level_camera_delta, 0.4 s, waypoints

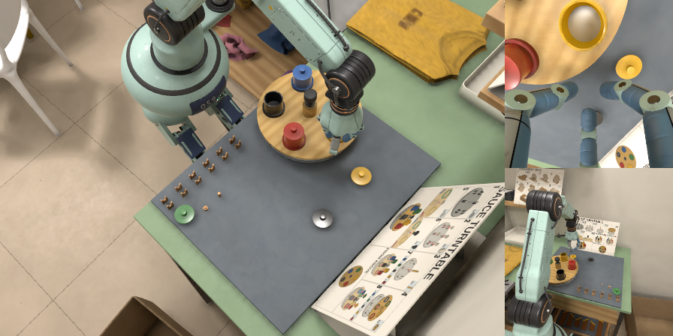R 133 1016 576, -1 100 1, 69 1 -73, 27, tips 0 -22 147, 18 11 147, -19 11 146. Base. Camera 1171, -6 89 45, 100 7 0

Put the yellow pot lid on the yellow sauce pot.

R567556467500496499501t500500500i501500500m500500500
